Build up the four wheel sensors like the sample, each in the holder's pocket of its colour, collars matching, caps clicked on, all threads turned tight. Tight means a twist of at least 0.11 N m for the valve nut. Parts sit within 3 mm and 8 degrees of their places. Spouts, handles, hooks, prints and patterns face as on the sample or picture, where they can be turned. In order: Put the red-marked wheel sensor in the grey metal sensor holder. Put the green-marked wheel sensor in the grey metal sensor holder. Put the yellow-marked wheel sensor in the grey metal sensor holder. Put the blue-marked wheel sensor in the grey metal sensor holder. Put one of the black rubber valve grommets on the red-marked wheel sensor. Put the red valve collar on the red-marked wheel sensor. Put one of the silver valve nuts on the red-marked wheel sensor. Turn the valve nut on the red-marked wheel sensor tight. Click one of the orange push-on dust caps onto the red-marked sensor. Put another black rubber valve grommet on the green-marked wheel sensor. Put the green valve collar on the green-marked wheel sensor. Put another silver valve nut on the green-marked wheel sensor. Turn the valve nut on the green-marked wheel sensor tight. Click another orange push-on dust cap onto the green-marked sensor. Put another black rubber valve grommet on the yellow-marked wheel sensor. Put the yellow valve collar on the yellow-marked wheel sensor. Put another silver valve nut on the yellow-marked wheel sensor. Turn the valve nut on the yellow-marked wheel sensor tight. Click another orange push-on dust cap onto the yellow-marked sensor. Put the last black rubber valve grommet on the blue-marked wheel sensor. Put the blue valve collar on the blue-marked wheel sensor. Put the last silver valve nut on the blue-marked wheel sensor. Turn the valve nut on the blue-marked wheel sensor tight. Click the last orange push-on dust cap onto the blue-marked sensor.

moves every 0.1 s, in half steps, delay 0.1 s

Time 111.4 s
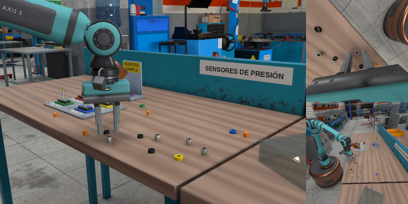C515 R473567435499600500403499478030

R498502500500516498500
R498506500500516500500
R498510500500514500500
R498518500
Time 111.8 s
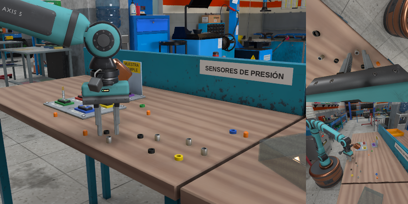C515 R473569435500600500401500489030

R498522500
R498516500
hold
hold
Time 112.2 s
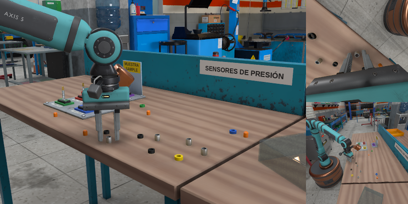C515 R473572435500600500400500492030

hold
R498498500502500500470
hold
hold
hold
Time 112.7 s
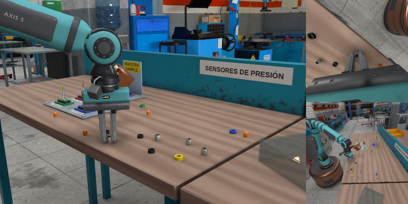C515 R473572435500600500400500491012

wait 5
R498500500
hold
hold
R498488500
R496474503
R493454514500492500500
R488444529500484500500
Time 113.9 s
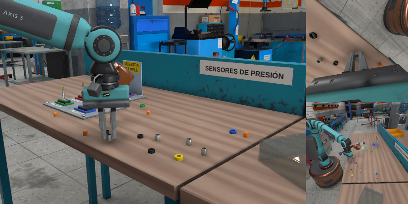C515 R473570435500600501400500491012

R482444549498470500500
R477448566500462500500
R471458578500456500500
R471466584500454500500
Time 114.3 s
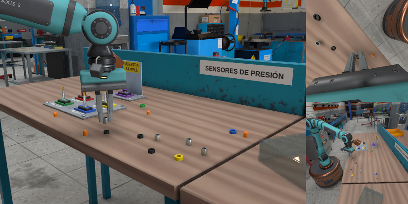C515 R470561444500600500404500473012

R469474584500452500500
R469478586500452500500
R467482587502454500500
R467486589502454502500
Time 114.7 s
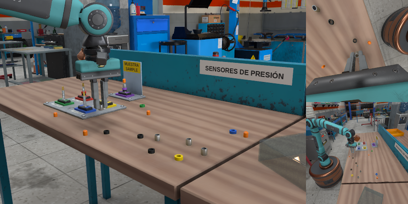C515 R464556459500600499416500446012

R467488589500454502500
R469490588500454500500
R467490589500454500500
R467488587502454500500
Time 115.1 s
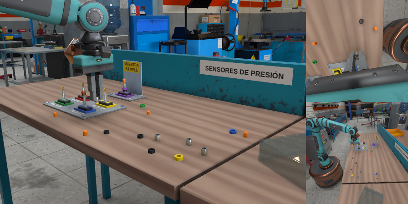C515 R459555475500600499434500425012

R467488589502454502500
R469490588502454500500
R469490588500454500500
R469490586500452500500
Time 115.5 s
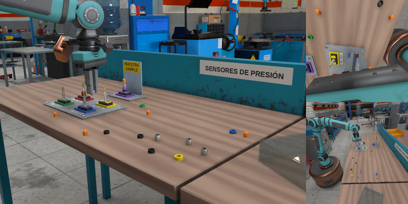C515 R453553491500600500458500409012

R469488586500452502500
R469490586500454502500
R469490586500454500500
R467490589502454500500
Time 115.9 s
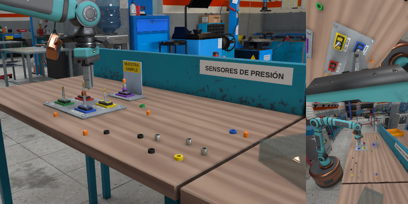C515 R447552506500600499486499401012

R467490587502452500500
R469488586502454500500
R469488586500454500500
R469490586500454500500
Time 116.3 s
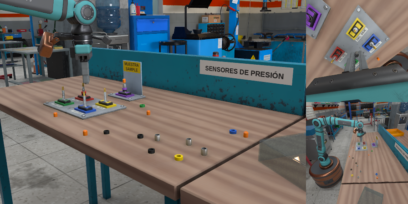C515 R442550522500600500515500401012

R471490584500454502500
R471490578500458500500
R475492567502464500500
R479498555502470500500
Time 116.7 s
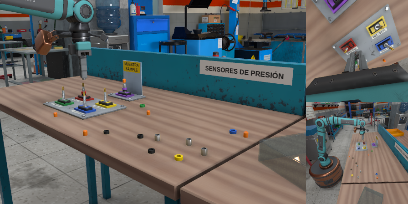C515 R437549537500600499541499409012

R483502538502476500500
R489508527500482500500
R493510516
R496510509
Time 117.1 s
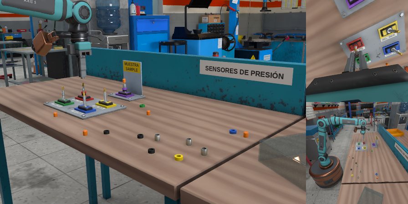C515 R434550543500600500553500415012

hold
R498502498
hold
R500498498
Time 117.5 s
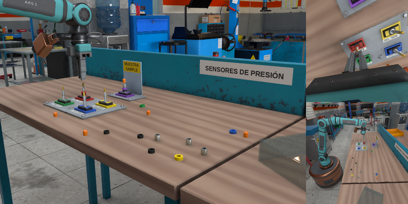C515 R433552545500600500555500416012

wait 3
R499496496
R499496494
hold
hold
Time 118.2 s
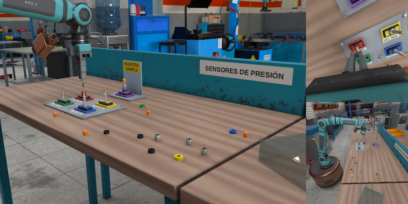C515 R434552545500600500555500416012

hold
R500504498
R500512500
R500522500
R498530500
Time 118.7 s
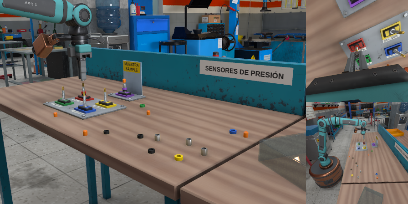C515 R434552545500600500555500416012

R498536498
R500536498
R499528496
R499520496
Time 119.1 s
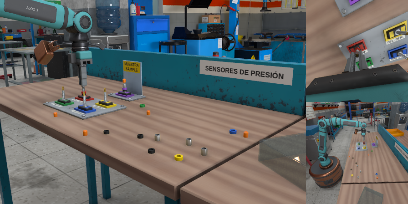C515 R434558545500600500555500416012

hold
R500502498
hold
hold
R500500498500544500500
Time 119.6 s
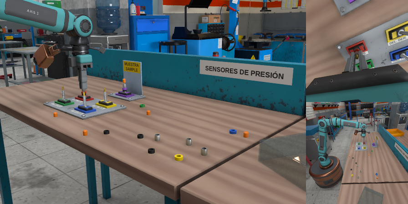C515 R434561545500600500555500416012

R500500498500592500500
R500500498500626500500
R500500498500634500500
R500500498502634500500
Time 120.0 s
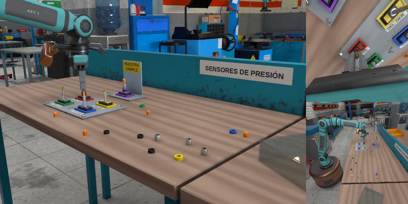C515 R434561545500600499515499401012

R500500498502636500500
R499500496502636500500
R499500496500636500500
R499500496500636500500
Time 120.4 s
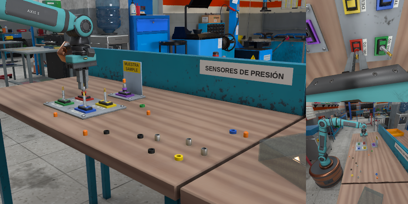C515 R434561545500600500429500429012

R500500498500636500500
R500500498500636498500
R500500498500636498500
R499500496500636498500
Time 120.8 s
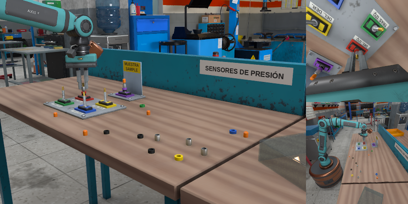C515 R434562545499600500400499494012

R499500496500636500500
R499500496500636500500
R500500498500636500500
R500500498498636500500
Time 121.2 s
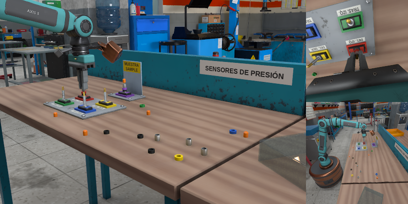C515 R434562545500600501436499577012

R498500498498634500500
R498500498498634500500
R498500498500636500500
R500500498500636500500
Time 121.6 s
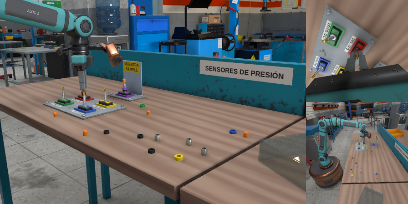C515 R434562545500600500513500599012

R500500498500636500500
R500500498500636500500
R500498498500636500500
R498498498500636502500
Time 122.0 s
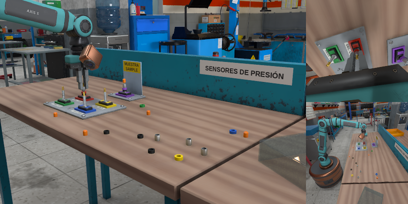C515 R434562545500600500576500565012

R498498498500636502500
R499498496500636502500
R499498496500628500500
R500498498500588500500
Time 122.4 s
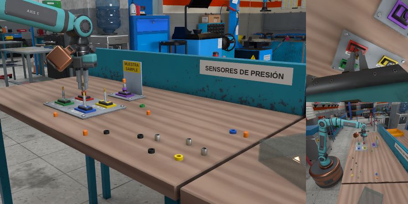C515 R434562545500600500597500477012

R500498498500544500500
hold
hold
hold
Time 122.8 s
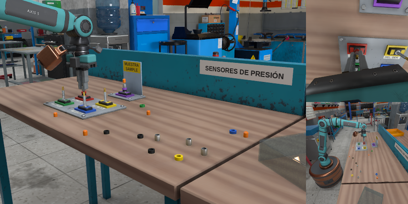C515 R434562545500600500587500450012

R500498498500500500510
R500498498500500500509
R498498498500492500500
R497496496500454500500
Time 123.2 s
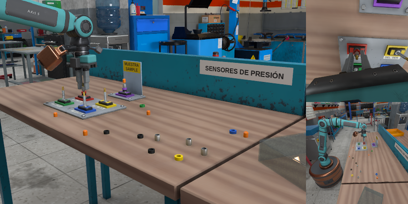C515 R434562545500600500587500450021

R497496496500410500500
R499496496500380500500
R500496498500368500500
R500496498502366500500
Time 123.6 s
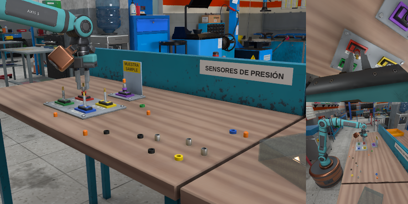C515 R434562545500600500600500502021

R500496498502366500500
R500498498502368500500
R500498498500368498500
R500498498500366498500
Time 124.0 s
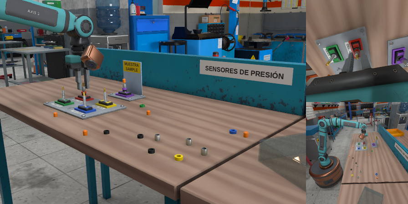C515 R434562545499600500574500567021

R498496498500366498500
R498496498502366500500
R498496498502368500500
R499496496502368500500
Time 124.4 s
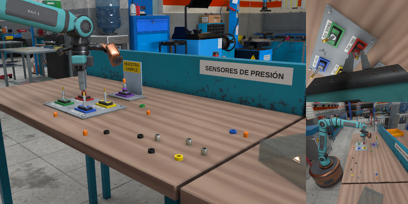C515 R434562545500600500491500600021

R499496496502366500500
R499496496502366500500
R500496498500366500500
R500496498500368500500
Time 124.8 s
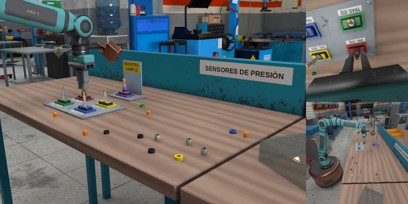C515 R434562545500600500421500561021

R500498498500368500500
R500498498502368500500
R500496498500366502500
R500496498500366502500
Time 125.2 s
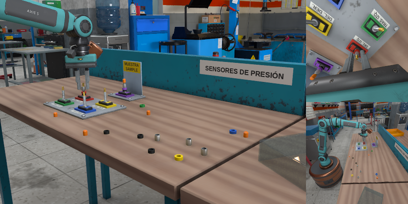C515 R434562545501600500401501484021

R500496498500366502500
R499498496500368500500
R497496496500368500500
R498496498500366500500
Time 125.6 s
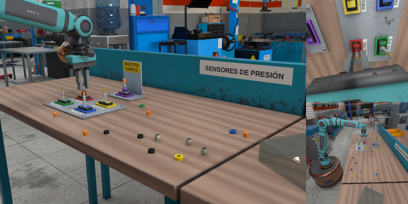C515 R434562545500600500445500416021

R500496498500366500500
R500498498500366500500
R500498498498374500500
R498496498498412500500
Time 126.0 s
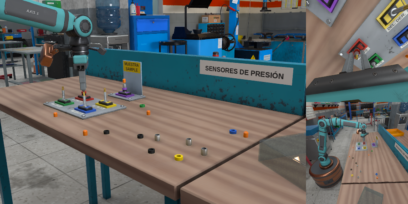C515 R434562545500600501524500403021

R500496498
hold
hold
hold
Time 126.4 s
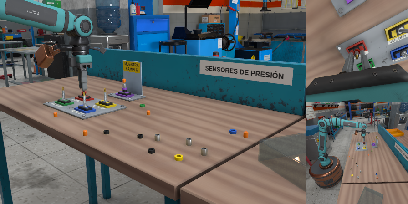C515 R434562545500600500551500414021

R498498498500500500479
hold
hold
hold
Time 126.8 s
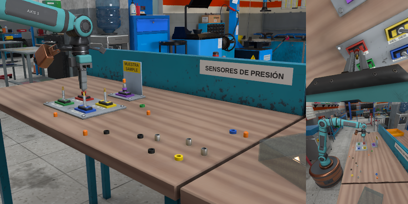C515 R434562545500600500551500414014

R499498496502508500500
R499498496502546500500
R499498496500590500500
R500498498500620502500
R500498498500630502500
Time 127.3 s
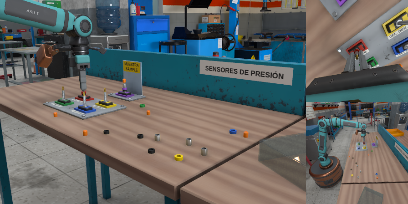C515 R434562545500600500528500404014

R500498498502632500500
R500498498502634500500
R500498498502634498500
R500498498502634500500
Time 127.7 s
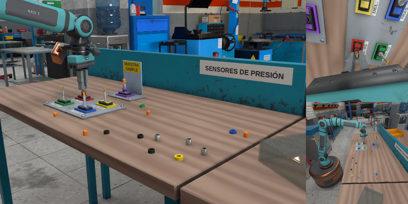C515 R434562545500600499450499413014

R500498498502632498500
R500498498500632498500
R500498498500634498500
R499498496500634500500
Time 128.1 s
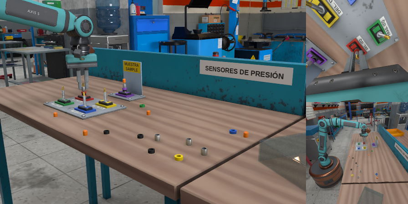C515 R434562545499600500403499477014

R499498496500634498500
R499498496500632498500
R500498498500632498500
R500498498500632498500
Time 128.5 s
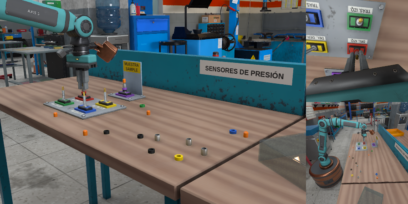C515 R434562545499600500412499548014

R500498498498634498500
R499498496498634500500
R499498496498634500500
R499498496498634500500
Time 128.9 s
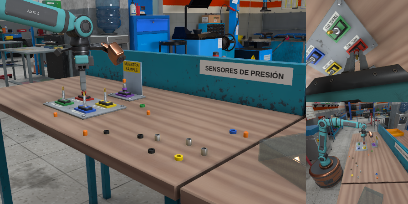C515 R434562545500600500475500597014

R500498498498632500500
R500498498498632500500
R498498498498632500500
R497498496498634500500
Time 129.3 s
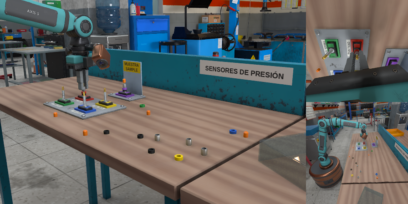C515 R434562545500600500562500578014

R497498496500634500500
R500498498500634500500
R500498498500634502500
R500498498500626502500
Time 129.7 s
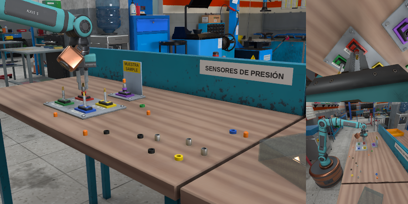C515 R434562545501600500600499508014

R499498496500588502500
hold
hold
hold
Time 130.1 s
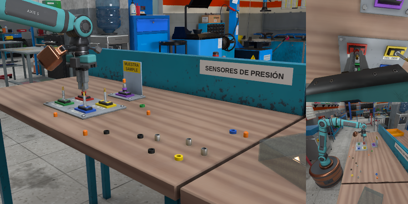C515 R434562545500600500587500451014

R498498498500500500500
hold
hold
R500498498500500500510
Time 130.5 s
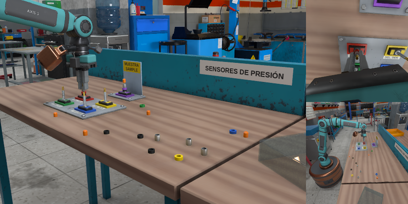C515 R434562545500600500587500451014

R500498498500500500508
R500498498500492500500
R500498498500454500500
R499496496500412502500
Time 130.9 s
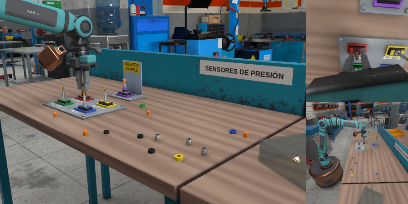C515 R434562545500600500587500451022

R499496496500380502500
R498496498500370500500
R498498498502366500500
R498498498502366500500
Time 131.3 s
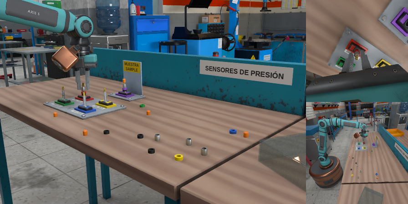C515 R434562545499600500600501502022

R500496498502366500500
R500496498500366498500
R500496498500366498500
R500496498502368498500
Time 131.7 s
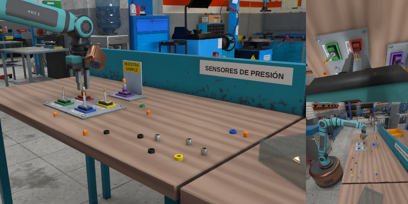C515 R434562545499600500559501581022

R500496498502368500500
R499496496502368500500
R497496496500366500500
R497498496502366500500
